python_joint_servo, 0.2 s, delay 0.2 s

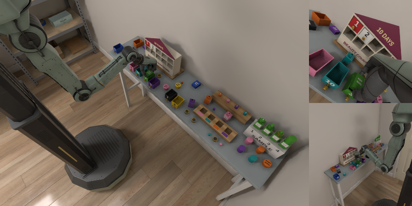R joints 7 3 111 -1 -77 -11, 589 -51 57, 1 -13 -99, 100 3 0, 30, tips 19 21 149, 19 87 150, 8 54 75, -13 51 67. Torso joints 689. Base. Camera 72 -767 1008, 34 44 -83, 77 -63 -2
arm.servo_j([0.114, 0.058, 1.939, -0.016, -1.338, -0.188])
arm.gripper.move(0.030)
arm.move_thumb(0.019, 0.021, 0.149)
arm.move_index(0.019, 0.087, 0.150)
arm.move_middle(0.008, 0.054, 0.075)
arm.move_ring(-0.013, 0.051, 0.067)
torso.move(0.689)
base.move(0.000, 0.000, 0.000)

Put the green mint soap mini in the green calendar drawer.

arm.servo_j([0.114, 0.058, 1.938, -0.016, -1.337, -0.188])
arm.gripper.move(0.033)
arm.move_thumb(0.019, 0.019, 0.149)
arm.move_index(0.019, 0.088, 0.150)
arm.move_middle(0.008, 0.053, 0.076)
arm.move_ring(-0.013, 0.051, 0.068)
